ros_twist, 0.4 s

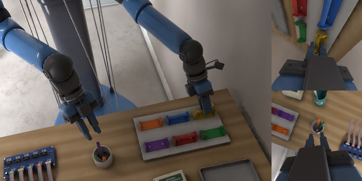R 455 -51 113, 51 14 -85, 37 -93 7, 24. L 479 347 40, 50 15 -85, -86 14 -49, 19. Camera 849 -59 833, -55 21 -81, 37 93 -1

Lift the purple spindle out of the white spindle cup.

right_twist: {linear: {x: 0.006, y: 0.001, z: -0.012}, angular: {x: 0.00, y: -0.01, z: 0.00}}
right_gripper: {position: 0.024}
left_twist: {linear: {x: -0.003, y: -0.001, z: 0.012}, angular: {x: 0.00, y: 0.00, z: 0.00}}
left_gripper: {position: 0.024}
